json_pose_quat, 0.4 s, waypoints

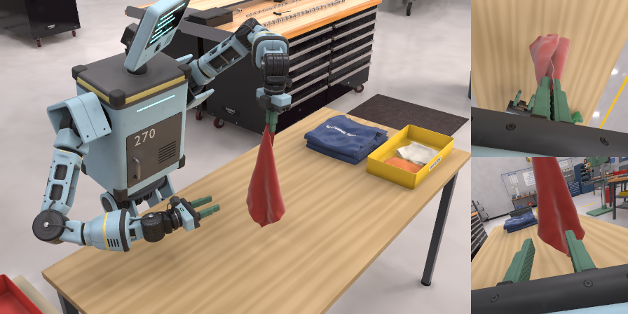R 429 -68 202, 31 95 4, 95 -31 -1, 44. L 508 141 423, 0 -9 -100, 99 -15 1, 2. Base. Camera 1349 -973 1138, -57 64 -51, 75 66 -2
{"right": {"position": [0.429, -0.068, 0.202], "rotation": [0.426, -0.564, -0.401, -0.582], "gripper": 0.044}, "left": {"position": [0.508, 0.141, 0.423], "rotation": [0.033, 0.759, 0.650, -0.031], "gripper": 0.002}, "base": [0.000, 0.000, 0.000]}

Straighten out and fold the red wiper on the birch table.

{"right": {"position": [0.433, -0.065, 0.202], "rotation": [0.426, -0.564, -0.397, -0.586]}, "left": {"position": [0.508, 0.143, 0.425], "rotation": [0.026, 0.845, 0.534, -0.025], "gripper": 0.000}}
